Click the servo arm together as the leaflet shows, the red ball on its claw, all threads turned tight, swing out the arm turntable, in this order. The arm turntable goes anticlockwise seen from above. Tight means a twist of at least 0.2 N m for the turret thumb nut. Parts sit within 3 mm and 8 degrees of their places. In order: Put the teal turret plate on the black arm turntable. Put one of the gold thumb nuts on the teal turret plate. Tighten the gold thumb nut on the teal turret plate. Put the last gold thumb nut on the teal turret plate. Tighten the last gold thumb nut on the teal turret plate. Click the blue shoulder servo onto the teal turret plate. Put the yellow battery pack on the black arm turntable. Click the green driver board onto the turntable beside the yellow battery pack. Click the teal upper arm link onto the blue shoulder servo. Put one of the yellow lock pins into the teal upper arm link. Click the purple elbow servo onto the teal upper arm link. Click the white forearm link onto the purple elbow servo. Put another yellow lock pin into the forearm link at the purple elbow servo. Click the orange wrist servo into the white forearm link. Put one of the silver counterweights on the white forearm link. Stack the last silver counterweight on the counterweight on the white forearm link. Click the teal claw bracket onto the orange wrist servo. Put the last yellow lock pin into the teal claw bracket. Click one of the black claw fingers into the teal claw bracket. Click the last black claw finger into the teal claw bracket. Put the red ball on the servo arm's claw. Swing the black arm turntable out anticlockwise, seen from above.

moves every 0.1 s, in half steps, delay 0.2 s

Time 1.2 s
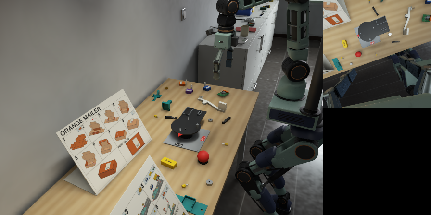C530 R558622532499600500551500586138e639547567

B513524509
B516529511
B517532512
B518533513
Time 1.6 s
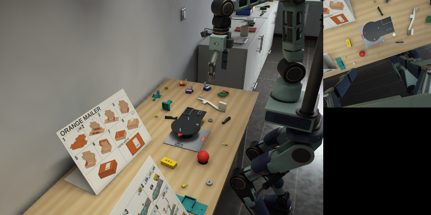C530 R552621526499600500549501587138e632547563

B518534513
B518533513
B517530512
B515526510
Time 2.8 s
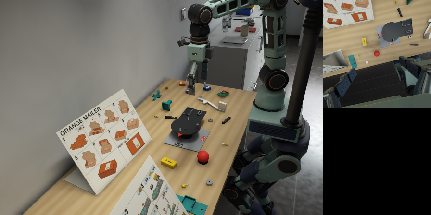C530 R528622501499600500542500591138e605547543

R496516486500490500460
R494536469500480500460
R489556451500468500460
R486570439500460500460
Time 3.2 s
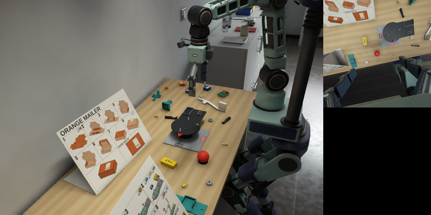C530 R527624499499600500537500593136e604547543

R482582430500454500460
R482586424500450500460
R484586423498450500471
R483588422498448500500
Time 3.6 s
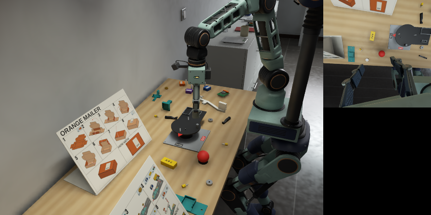C530 R524640485500600501507499600084e592551540

R482588424498448502500
R481590422498448502500
R481590422498450500500
R481588422498450500500
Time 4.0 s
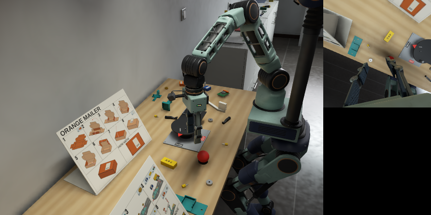C530 R521659468500600501468500595063e575559533

R481588422498448502500
R482586424498450502500
R482584428498452502500
R483578434498456500500
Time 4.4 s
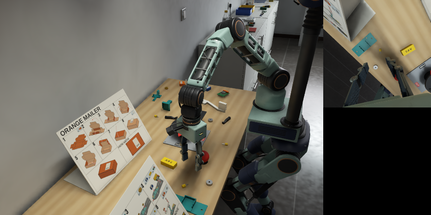C530 R517678451501600501435500576063e560574521

R487562445498464500500
R488548457498470502500
R492532471498480502500
R494518483498488502500
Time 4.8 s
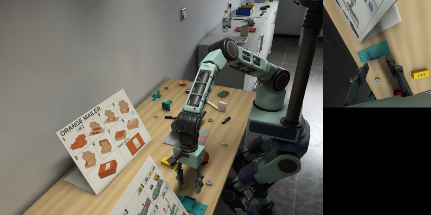C530 R514694437501600501415501553063e552590510

R497506492
hold
hold
hold
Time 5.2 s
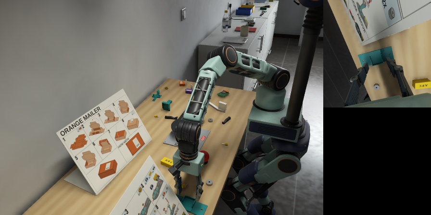C530 R513698434500600500411500546063e551595506

hold
R500522498
R499542496
R499544496
R500530500
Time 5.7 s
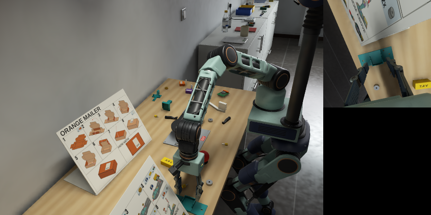C530 R513699434500600500411500546063e551596506

R500516500
hold
R500500500
hold
